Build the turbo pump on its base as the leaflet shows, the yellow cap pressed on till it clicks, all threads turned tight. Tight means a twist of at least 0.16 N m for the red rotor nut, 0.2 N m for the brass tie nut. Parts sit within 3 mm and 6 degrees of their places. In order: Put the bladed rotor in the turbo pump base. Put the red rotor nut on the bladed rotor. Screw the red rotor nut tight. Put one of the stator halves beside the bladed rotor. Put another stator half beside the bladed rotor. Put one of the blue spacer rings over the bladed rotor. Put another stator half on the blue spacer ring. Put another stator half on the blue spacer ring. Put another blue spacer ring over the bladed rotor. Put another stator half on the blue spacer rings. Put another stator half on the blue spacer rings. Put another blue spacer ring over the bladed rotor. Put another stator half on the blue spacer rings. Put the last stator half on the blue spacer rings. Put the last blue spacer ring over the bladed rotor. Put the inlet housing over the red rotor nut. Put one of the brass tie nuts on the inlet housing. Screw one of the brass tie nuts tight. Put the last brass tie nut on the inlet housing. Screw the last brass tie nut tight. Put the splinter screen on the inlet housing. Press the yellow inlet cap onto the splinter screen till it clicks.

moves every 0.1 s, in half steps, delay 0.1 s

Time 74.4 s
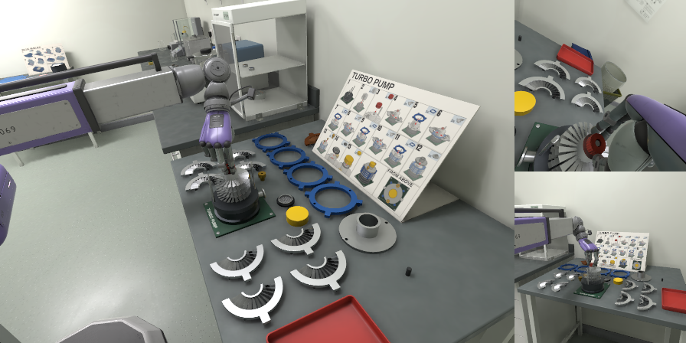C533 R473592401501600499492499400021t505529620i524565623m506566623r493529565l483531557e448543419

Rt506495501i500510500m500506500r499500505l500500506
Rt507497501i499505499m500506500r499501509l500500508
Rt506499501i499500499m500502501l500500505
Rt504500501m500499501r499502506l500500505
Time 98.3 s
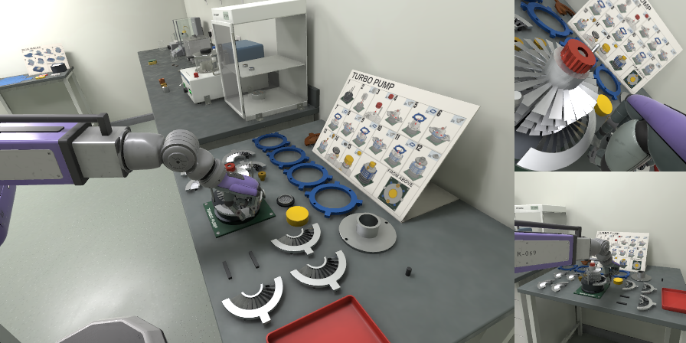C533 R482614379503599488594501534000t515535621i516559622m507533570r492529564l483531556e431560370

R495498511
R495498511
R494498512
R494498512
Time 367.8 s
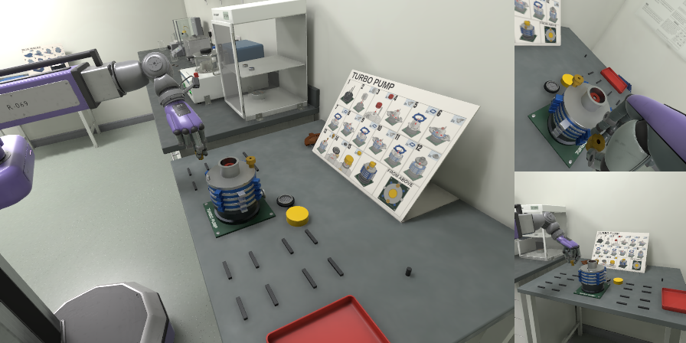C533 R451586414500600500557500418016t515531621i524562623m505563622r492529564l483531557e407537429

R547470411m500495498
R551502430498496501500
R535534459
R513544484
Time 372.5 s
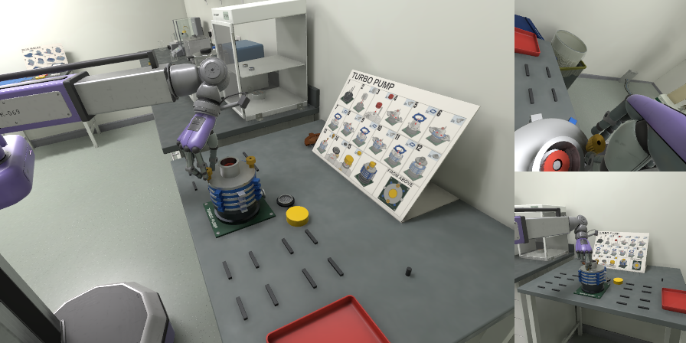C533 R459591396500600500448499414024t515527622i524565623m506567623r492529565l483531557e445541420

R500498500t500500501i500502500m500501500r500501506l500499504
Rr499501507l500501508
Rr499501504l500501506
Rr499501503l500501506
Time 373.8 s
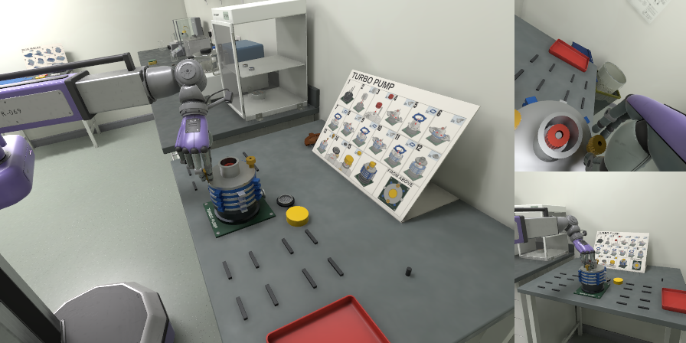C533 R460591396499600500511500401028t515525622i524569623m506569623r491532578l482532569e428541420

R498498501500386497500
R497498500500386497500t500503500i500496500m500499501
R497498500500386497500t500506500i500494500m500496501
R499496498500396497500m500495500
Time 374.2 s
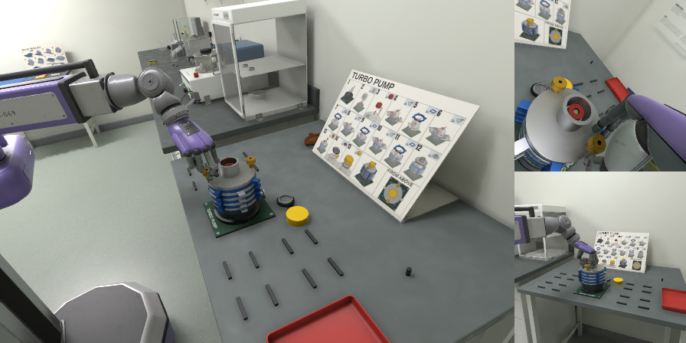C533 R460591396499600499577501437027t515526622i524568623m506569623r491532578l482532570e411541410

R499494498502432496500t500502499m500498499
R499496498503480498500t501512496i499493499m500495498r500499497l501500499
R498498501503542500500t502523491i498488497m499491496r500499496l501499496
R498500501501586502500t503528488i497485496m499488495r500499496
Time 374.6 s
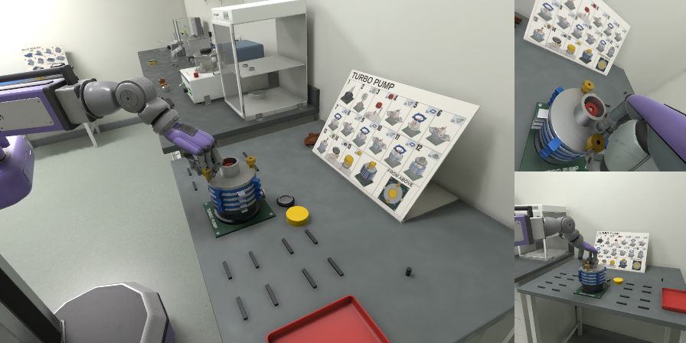C533 R459591396500600500598500479019t516529622i524563623m506564622r491531578l482532570e406541400

R500498500500608500500r500499496l501499496
R500498500499612498500i497484495m500488495r500499496l502500496
R500498500497614500500t503524490i498485496m500489496r500499496
R500498500498616501500t503521491i498487496m500491496r500499496l501500496
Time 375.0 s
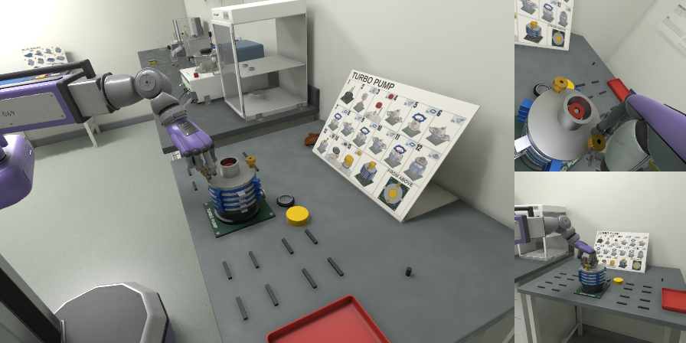C533 R459591396500600501566501425016t515532622i524563623m506563622r492530573l483531564e413541413

R500498500498614501500t503518493i498489497m500492497r500499496l500499496
R499498498498616501500t502512496i499493498m500495498r500500498l501500498
R499498498500614503500t501504499i500498500m500499500r500500501l500500501
R499498498500604503500t500501500i500501500m500501500r500501503
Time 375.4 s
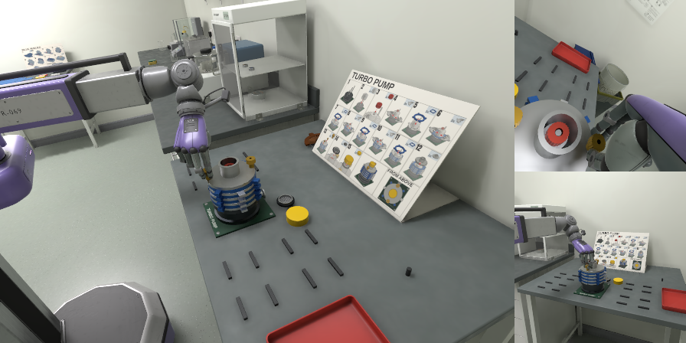C533 R459591396501600500495500400017t514531622i524562623m506563622r492529569l484531560e431541421

R500498500500566503500t500500499l500500502
R500498500500520503500t501500499i500501500m500501499r500500501l500500502
R499498498501460502500t501500500i500501500m500501500
R499498498501416502500t501497500i500504500m500503500
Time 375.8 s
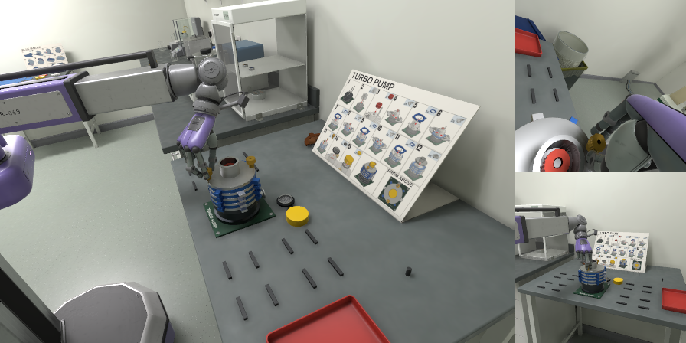C533 R459591396500600500450500413020t514529622i524564623m506565622r492530572l484531562e445541420

R497498500500392500500t501495500i499506500m500506500r500501502l500500503
R497498500499386498500i499504500m500504500r500501503
R497498500500384497500t500499500l499500503
R497498500500386497500m500499501r499501503l499500503
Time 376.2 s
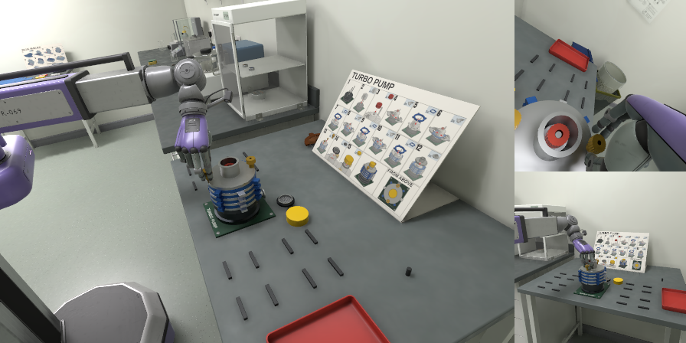C533 R459591396499600500511500401030t515525622i524569623m506570622r492530574l483531564e428541420

R498498501502386499500l499502505
R498498501500386497500t500502500i500496499r500501502l500502505
R499498498500386497500t500505500i500493500m500496500r500500501
R499496498500396497500i500495500m500494500
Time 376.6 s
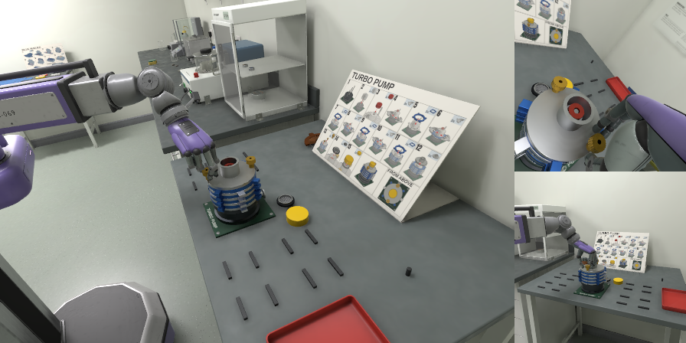C533 R459591396498600500577501437028t515526622i524568623m506569623r491531578l482532569e411541410

R500496497500432497500t500504500i500497500m500494500
R499496498502482496500t500504500i500501500l500500501
R498500501502542499500t502516495i499490498m499492497r500499497l500500499
R498500501502586499500t503530486i497482495m499485493r500499496l501499496
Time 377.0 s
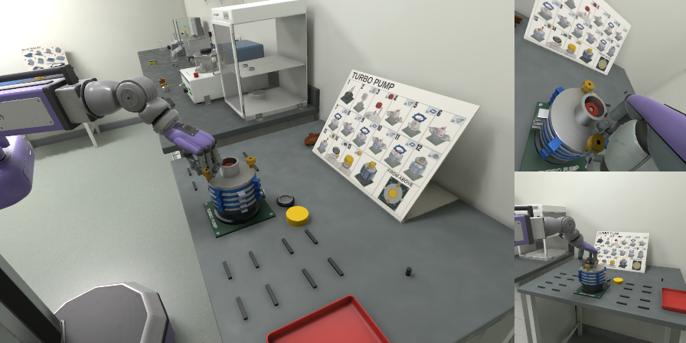C533 R459591396499600500598500479020t515529622i524564623m506564624r491531579l482532570e407541400

R500500500500608500500t504532484i497480494m499483491r500499496
R500498500500614500500t504526487i497484495m500486493r500499496l502499496
R502498499498614501500t503522490i498486496m500489494r500499496l502500496
R502498499498614501500t503518492i498489497m500491496r500499496l501500496
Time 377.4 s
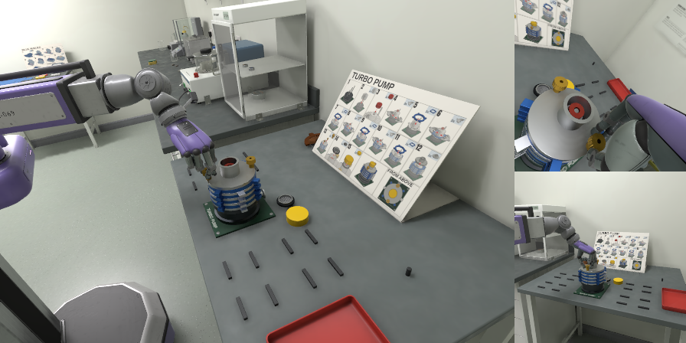C533 R459591396500600501566501425016t514532621i524563623m506562622r491530575l483531566e413541413

R500498500498616501500t503515494i498491498m499493497r500499496l501499496
R500498500498616501500t502510497i499495499m500496499l501500498
R500498500498616501500t501503499i500498499m500499499r500500501l500500501
R500498500500604503500t499500500i501500500m501500500r500501502
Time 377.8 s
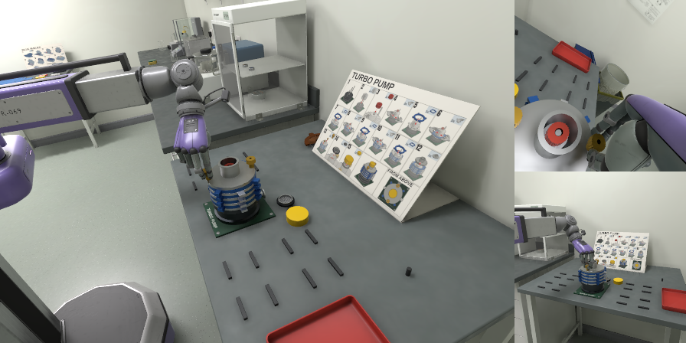C533 R459591396501600501495501400017t514531621i524562623m506563622r492529571l484530561e431541421

R500498500500568503500t501500500i500501500l500500502
Rt501500500m500500499l500500502
R497498500501506502500t501499500i499502500m500500499
Rt501497499i500504499m499502499
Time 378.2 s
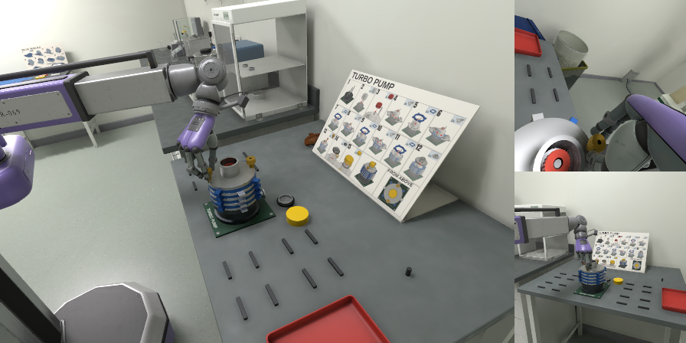C533 R459591396501600500449500414020t513529622i524564623m507565623r492530573l483531563e445541420

Rt501496499i500505499m500504500
R499498498500498500500
R499498498500466500500t500499501i500502501m500502501r500500502l500500503
R500500500500424500500t500500501r500501503l499501505
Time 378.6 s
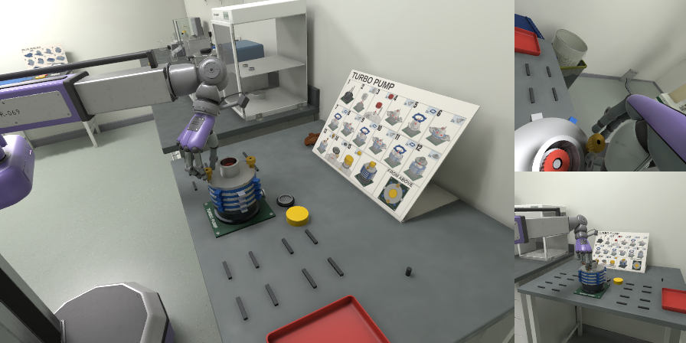C533 R459591396500600500448500414027t514526621i524568622m507568622r492530573l483531563e445541420

R498500501500396500500i499500500r500501503l499501505
R497498500500388500500r500501502l499502504
R497496500499386498500l500501502
R497498500500386497500r500500501l500501502
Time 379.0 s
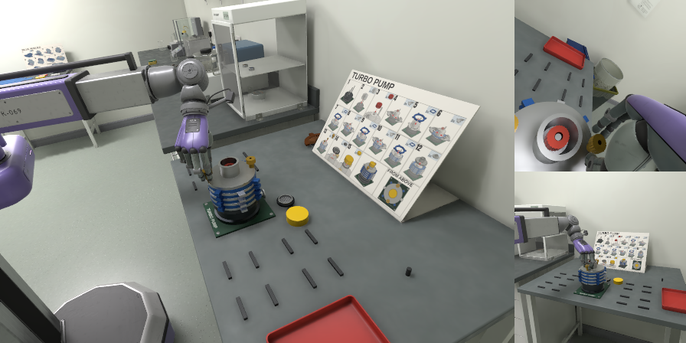C533 R460591396499600501506501400029t514525622i524569623m506569623r492531577l482532568e430541420

R497498502500386497500
R497498500500386497500i500501500m500499500
R497498500500386497500t501504500i500497500m500495500
R499498498500390497500m500495500
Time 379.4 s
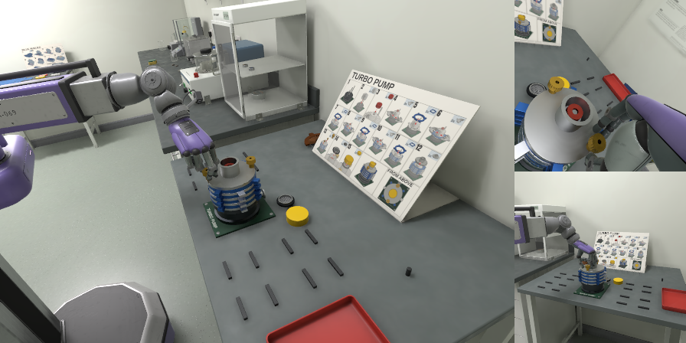C533 R459591396498600500574501432029t514525622i523569623m506569623r492531578l482532570e412541411

R499496498499422496500t500504500m500495500
R499494498t500504500i500497500m500499499
R498496501500524497500t500499500i500497500
R500498500500574500500i500497500
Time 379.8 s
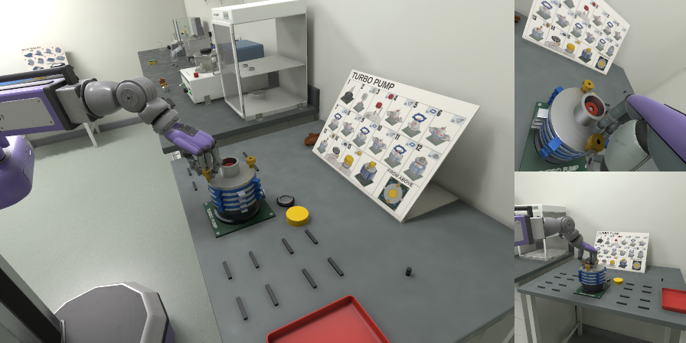C533 R459591396500600499598500479021t515529622i523566623m506564623r492531578l482532570e406541400

R500500500500604500500t501512496i499496499m499493498r500500498l501500500
R500498500500614500500t503529488i498487496m499484494r500499496l501499497
R500498500499616498500t506541477i497479492m499478489l501499496
R502498499497616500500t507540477i497478492r500499496l502499496
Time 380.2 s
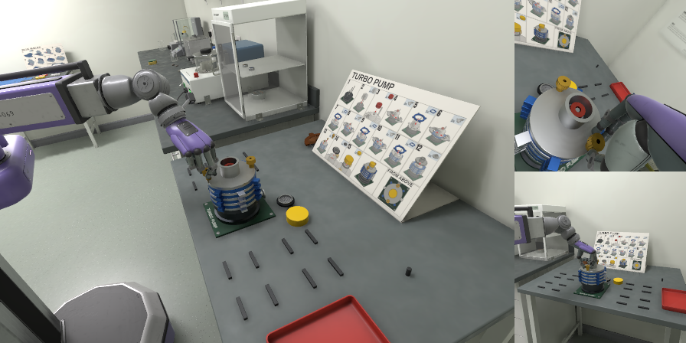C533 R459591396499600501570501429017t514531621i523564623m506562622r492531577l482532569e412541412

R502498499498614501500t508539478m501482491r500499496l502500496
R503498498498614501500t508533483i497481494m504490495l501500497
R503498498500614503500t503514495i499492498m502497499r500500499l500500501
R503498498500614503500t500499500i500499500m499501500r500501502l499500502
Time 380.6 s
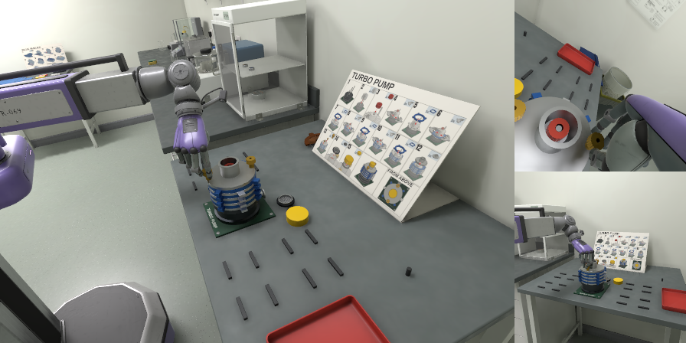C533 R459591396500600500501500400011t512533621i523564623m502555619r492530573l483531564e430541421

R505498497500580503500i500500499m498501500
Rt501499500i500501500m499501500l500500502
R500498497500476500500i500501500m500501500
R500498497500426500500t502498500i500503500m500504500
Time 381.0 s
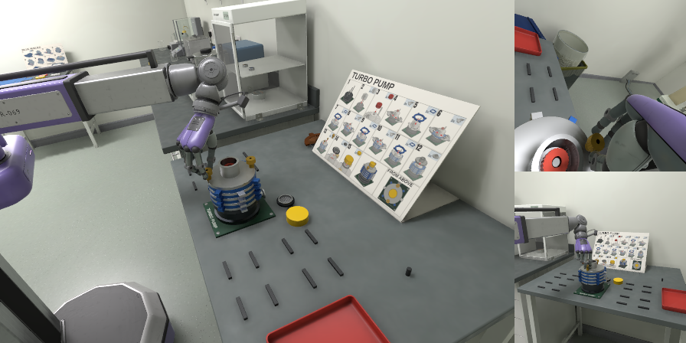C533 R459591396500600500449500414016t510530621i524565622m501558620r492531575l482531566e445541420

R499498498500396500500t502498500m500504500
R499498498500388500500t502498499i500501500
R497498500499388498500i500499500m500501500
R497498500499386498500i500498500
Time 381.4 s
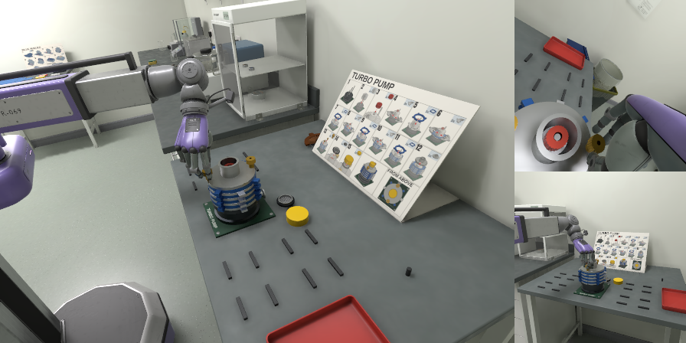C533 R459591396499600500496500400022t512528621i524568622m501562620r492531575l483531566e430541421

R498498501500386497500t499501500m500499500
R497498500500386497500t502499501i500503500m502503501r499501503l500502504
R497498500502386499500t502502502i500500501m505502503
R499498498502390499500t502503501m505501502
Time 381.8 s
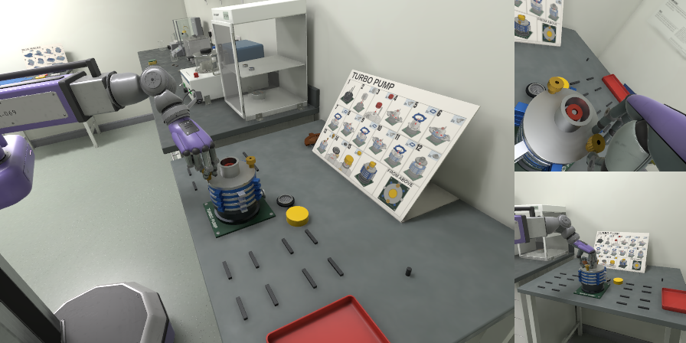C533 R459591396499600499574501433022t513527621i524567622m501562621r492531576l483531567e412541411

R500498497502422496500t500504500i500497500m503498501l500500502
Ri500497500m501499500
R498500501502524499500t501514495i499491498m500493497r500499497l500500499
R498500501503574500500t503527489i498485496m499487494r500499496l501499496
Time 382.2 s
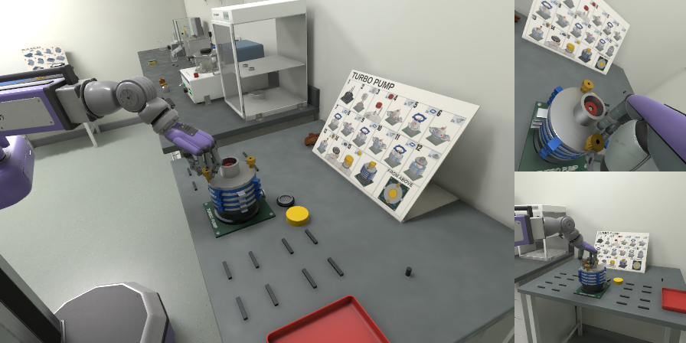C533 R459591396500600499598500479021t515529622i524565623m506564623r491532579l482532570e406541400

R500500503500606500500l502499496
R501498502499614498500t505527488i498484495m499487494r500499496l502500496
R501498502497616500500t506529487i497483495m500487494r500499496l502500496
R503498500498616501500t507529486r500499496l501499496
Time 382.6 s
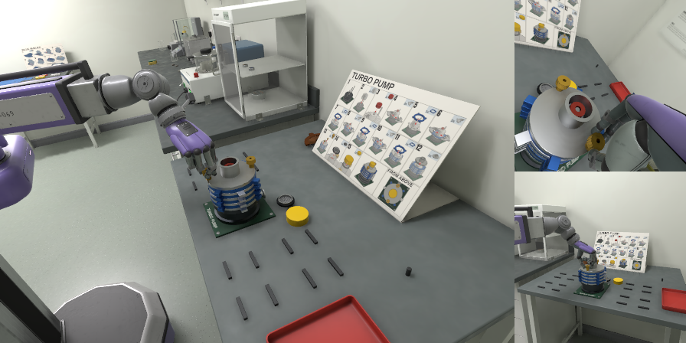C533 R459591396500600500570500429015t513532621i524563623m505561622r491531575l483531566e412541412

R502498499498616501500t507526488i497485496m500489495r500499496l500499496
R502498499498614501500t506521492i498489497m500492497l501500497
R502498499498614501500t503509497i499495499m500497499r500500499l500501500
R503498498498612501500t499500500i500501500m500501500r500501502l500501502
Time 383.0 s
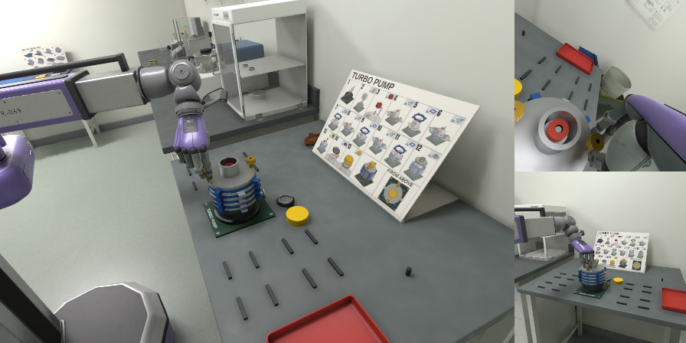C533 R459591396500600500500500400015t513532621i524563623m506561622r491530571l484531560e430541421

R503498498500580503500
R502498499501538502500t501500500i500501500m500501500
R499498498501510502500i500501500l500500501
Rt501499499i500503500m500501499
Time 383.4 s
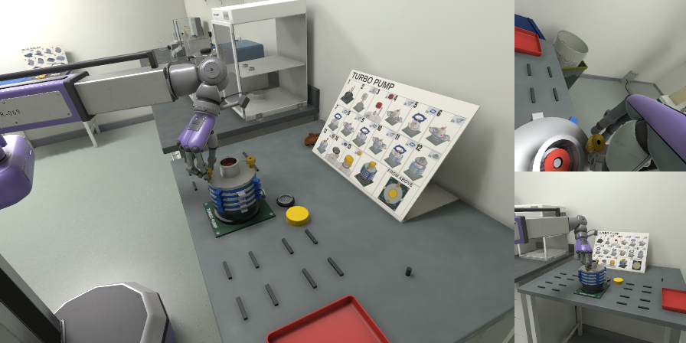C533 R459591396500600500449500414020t511529622i524564623m506564623r491531573l483531562e445541420

Rt501497499i500504500m500503499
Rt501496499i500503500m500504499
R499500498500478500500t500498500i500501500m500502500
R497500500500438500500t501499501m500501501r500500502l500500502
